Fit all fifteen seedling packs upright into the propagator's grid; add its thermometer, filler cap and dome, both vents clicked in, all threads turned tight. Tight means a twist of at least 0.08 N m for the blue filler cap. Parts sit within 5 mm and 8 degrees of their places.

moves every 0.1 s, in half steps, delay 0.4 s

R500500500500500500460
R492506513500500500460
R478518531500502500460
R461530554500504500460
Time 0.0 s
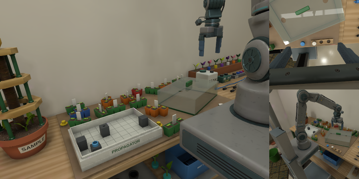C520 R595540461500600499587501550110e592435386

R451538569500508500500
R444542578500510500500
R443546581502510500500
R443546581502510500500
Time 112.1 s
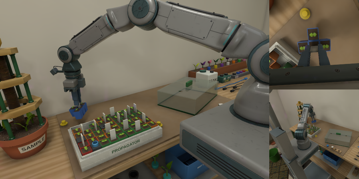C520 R433580427495600505504495600017e514491398

R513490474493432495500
R512492472493430495500
R513492474494430497500
R512492472492432497500
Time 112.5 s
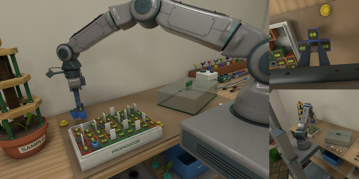C520 R436578422499600501457499590017e516489400

R513490474492432497500e511502519
R513492474492432499500
R512492472490432501500
R514492468490432501500
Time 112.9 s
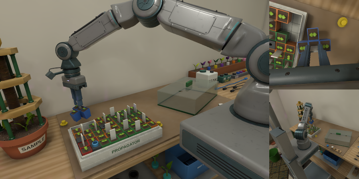C520 R438577416501600496419503559017e518488402

R516492468490432501500
R516492468490432501500
R515494466488434502500
R517498461488438504500
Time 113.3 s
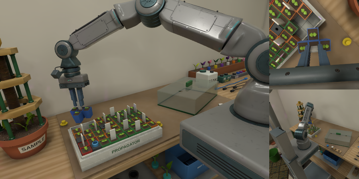C520 R440575410504600491401505515017e520487406

R514512470490454503500
R511520480494472503500
R505518489498486500500
hold
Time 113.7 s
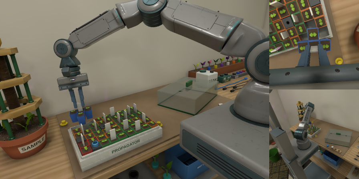C520 R443574403508599487405503468017e522487408

R500500498
hold
R500502500
R500510502
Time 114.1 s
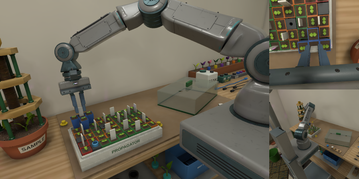C520 R445576400509599485413500450017e522488409

R500520502
R500534502
R498542500
R500540500
R500530500
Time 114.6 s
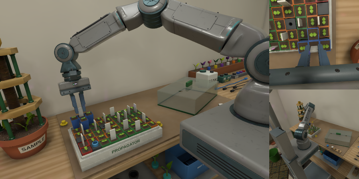C520 R445577400509599485413500451017e522488409

hold
R500504500
hold
hold
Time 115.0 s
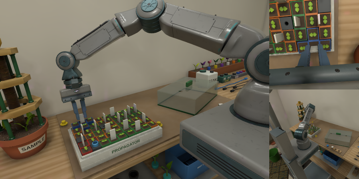C520 R445585400509598485413500451017e520492410

R502502500500500500514
hold
R500500500
R500498502
R500482500
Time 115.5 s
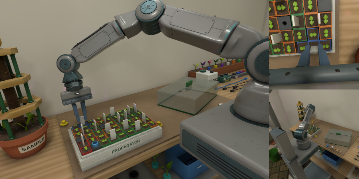C520 R445587400509598485413500451017e520493410

R500456500
R525442507502508500500
R567448519502522498500
R607466528503538494510
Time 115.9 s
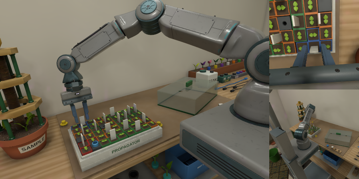C520 R445587400509598485413500451031e520493410

R624484533503550492500
R627496531505558491500
R627502531505564491500
R623502531505566491500
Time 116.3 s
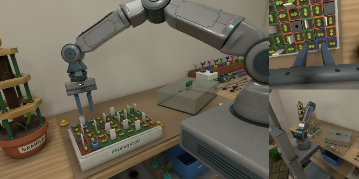C520 R453577402508599485409502459031e526484411

R617502530505566489500
R611502527505566489500
R607502526505568489500
R603502526507568489500
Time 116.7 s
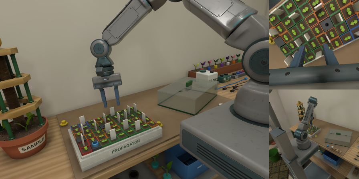C520 R479576408508599485400508500041e543467414

R601504526507566489500
R598504525505566489500
R598502525505566489500
R596502523507566489500
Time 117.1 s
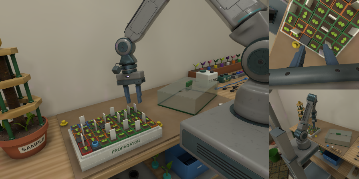C520 R501577413508599485412514546041e555456411

R596502523507566489500
R596504523507566491500
R598504525505566491500
R598502525505566489500
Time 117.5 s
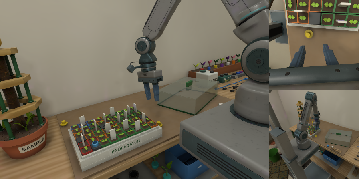C520 R519577418508598485439517578041e564450407

R600502524505566489500
R602504524507566489500
R607504526507566489500
R611504527507566489500
